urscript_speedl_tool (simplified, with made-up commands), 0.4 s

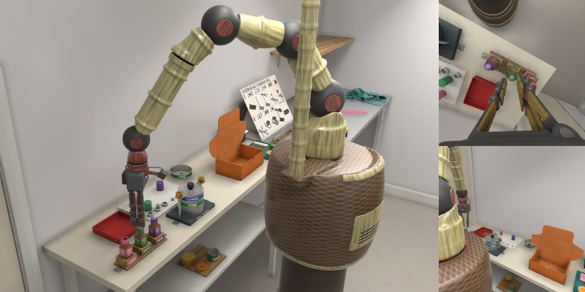R -251 779 1190, -3 100 -2, -5 -2 -100, 25. Base. Camera 913, 1 40 92, 100 -1 0

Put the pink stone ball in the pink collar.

speedl(in_tool([-0.002, -0.102, -0.035, -0.58, -0.39, 0.79]), a=5)
rq_move(182)
set_base([0.000, 0.000, 0.000])
